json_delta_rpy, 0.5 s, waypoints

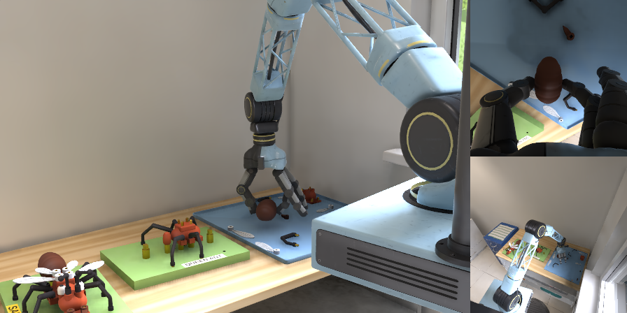R 696 -254 846, -3 -2 -100, -85 -53 3, 48, tips 0 -37 175, 30 98 175, 0 34 177, -30 103 173. Camera -353 921 1361, 69 -69 -23, -71 -70 -2

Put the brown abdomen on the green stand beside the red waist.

{"arm": {"position": {"x": 14.1, "y": 127.1, "z": 41.6}, "rotation": {"roll": 0.8, "pitch": -0.7, "yaw": 44.5}, "grip": 0.22, "thumb": {"thumb_x": 0.0, "thumb_y": 28.5, "thumb_z": -8.9}, "index": {"index_x": 0.0, "index_y": -3.5, "index_z": 0.9}, "middle": {"middle_x": 0.0, "middle_y": -41.5, "middle_z": -17.0}, "ring": {"ring_x": 0.0, "ring_y": 5.0, "ring_z": -3.5}}}
